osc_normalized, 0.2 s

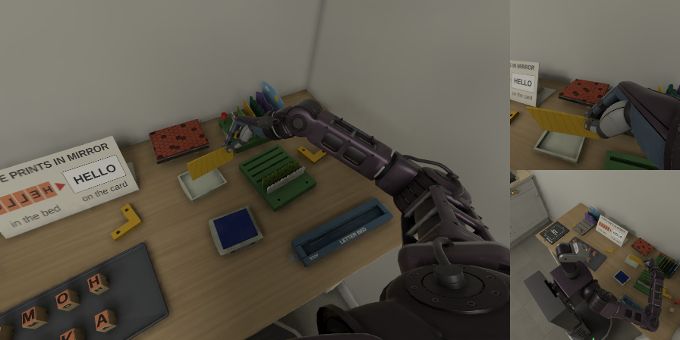R 530 -116 107, -6 70 -72, 99 13 4, 0, tips 13 32 104, 20 42 105, 5 44 105, -8 36 47, -18 35 42. Base. Camera 121 -29 551, 57 -22 -79, -36 -93 0

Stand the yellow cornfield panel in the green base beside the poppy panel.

[-0.036, -0.148, 0.006, 0.024, 0.023, 0.001, 1.00, 0.000, 0.000, 0.000, 0.000, 0.000, 0.000, 0.000, 0.000, 0.000, 0.000, 0.000, 0.000, 0.000, 0.000, 0.000, 0.000, 0.000, 0.000]
